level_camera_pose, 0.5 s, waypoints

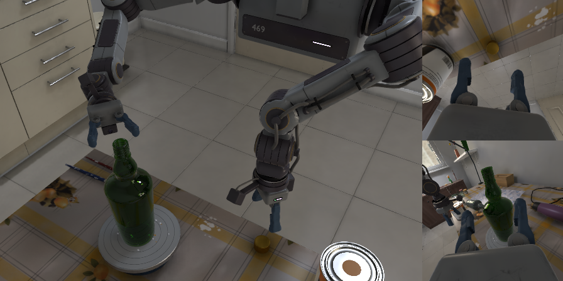R -201 526 638, 38 0 -92, -92 0 -38, 72. L 112 663 552, 0 100 1, -32 -1 95, 72. Base. Camera 793, 0 65 76, 100 1 0
R450632410538500408408500462072 L528666388500600501468499595072 B500500500

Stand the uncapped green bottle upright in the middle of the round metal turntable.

done
